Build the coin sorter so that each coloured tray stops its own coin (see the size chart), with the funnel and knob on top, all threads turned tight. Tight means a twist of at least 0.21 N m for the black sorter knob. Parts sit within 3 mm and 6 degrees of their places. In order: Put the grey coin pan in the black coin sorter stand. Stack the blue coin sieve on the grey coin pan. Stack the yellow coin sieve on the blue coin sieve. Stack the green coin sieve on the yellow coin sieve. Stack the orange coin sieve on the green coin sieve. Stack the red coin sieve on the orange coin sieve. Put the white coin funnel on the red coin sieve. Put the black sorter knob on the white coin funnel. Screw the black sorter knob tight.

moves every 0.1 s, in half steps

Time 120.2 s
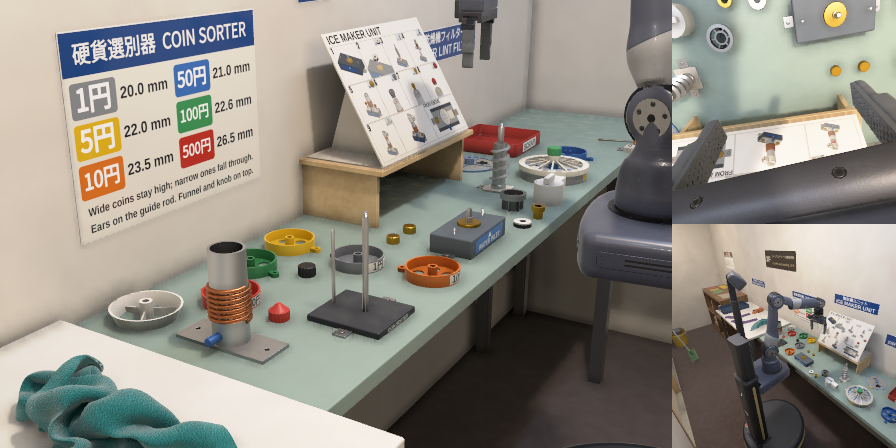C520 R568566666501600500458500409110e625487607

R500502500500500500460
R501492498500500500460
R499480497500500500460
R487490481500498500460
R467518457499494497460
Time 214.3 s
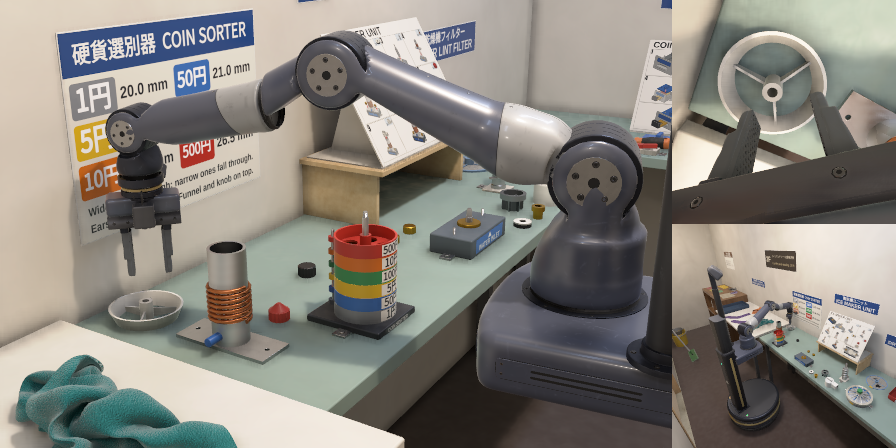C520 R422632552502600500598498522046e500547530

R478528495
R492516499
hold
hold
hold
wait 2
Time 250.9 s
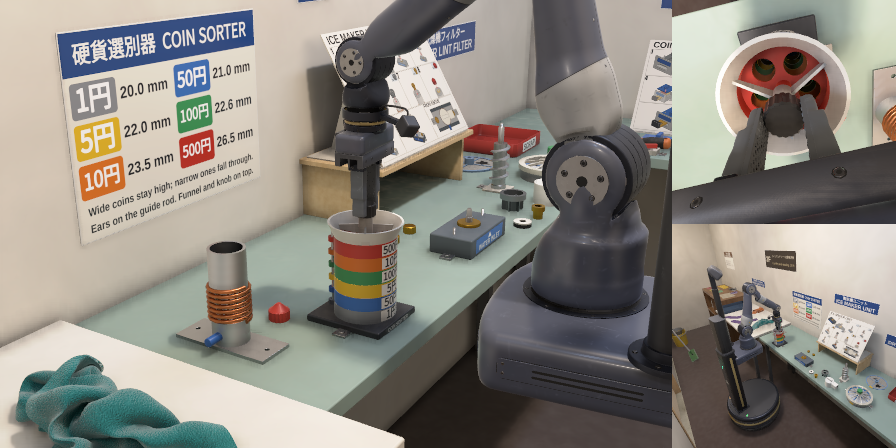C520 R510605551501600499454499411030e561489519

R500502500503612499500
R500502500501608498500
R500502500501608498500
R500502500501608498500
R500502500501610498500
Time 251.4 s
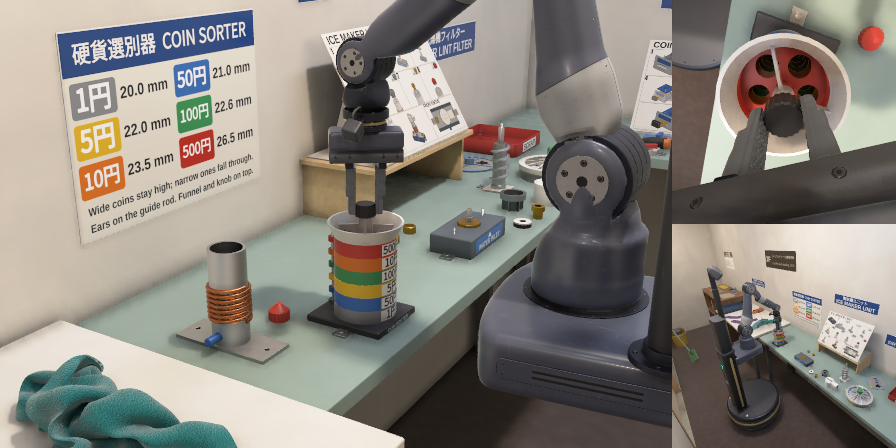C520 R510606551500600500400500506030e561489518

R500502500501610498500
R500502500501608498500
R500502500501608498500
R500502500501610498500
R500502500500610500500
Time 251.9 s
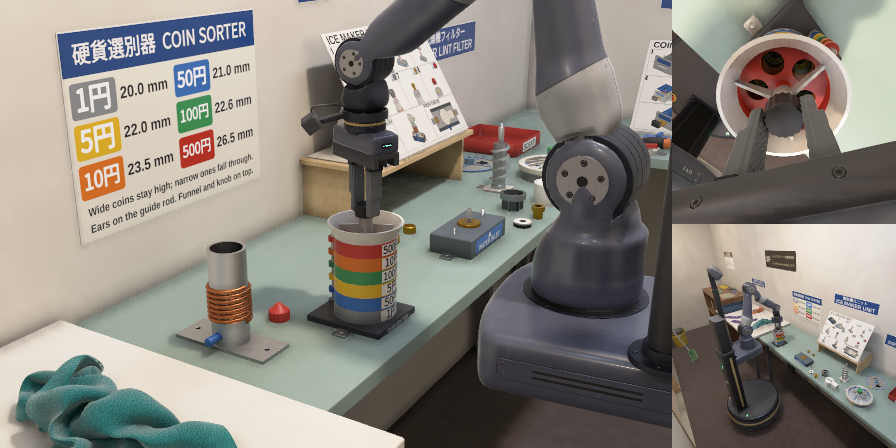C520 R510606551501600500445500583030e561489518

R500502500500612500500
R500502500500608500500
R501502498500602500500
R501502498500564500500
hold
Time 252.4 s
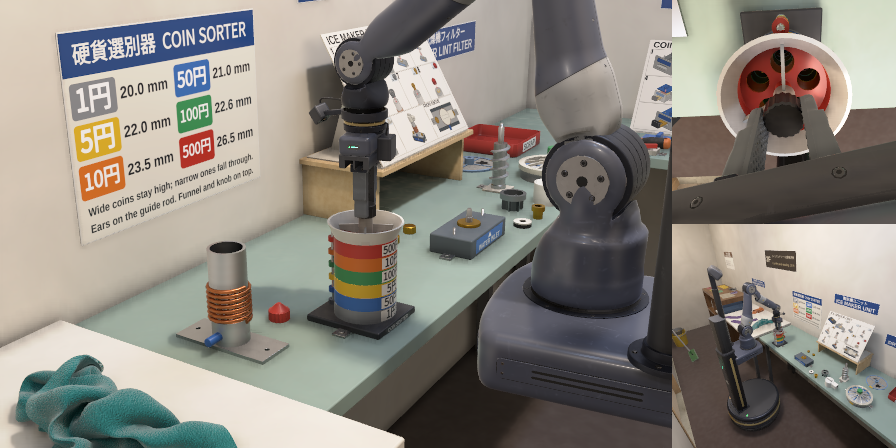C520 R510606551501600500532500595030e561489518

hold
R500502500500500500500
R500502500500492500510
R500502500500452500508
R503502499500410500500
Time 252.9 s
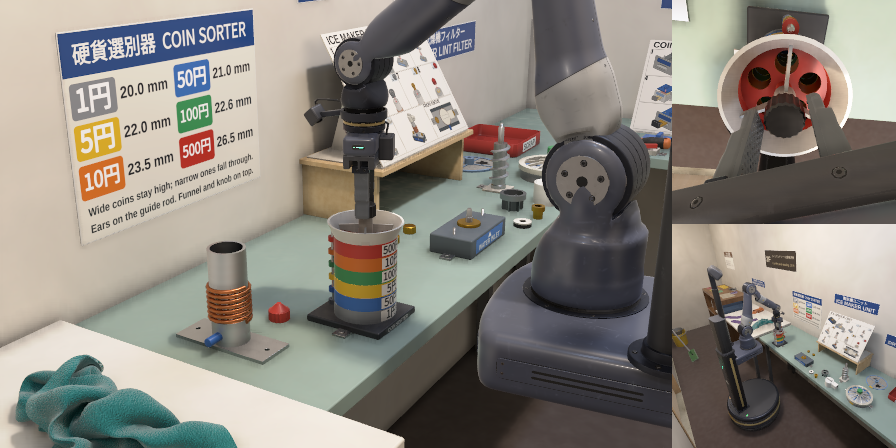C520 R510606551501600500508500600038e561489518

R503502499500392500500
R502502501498388499500
R502502501498388499500
R502502501500388500500
R500500500499386502500
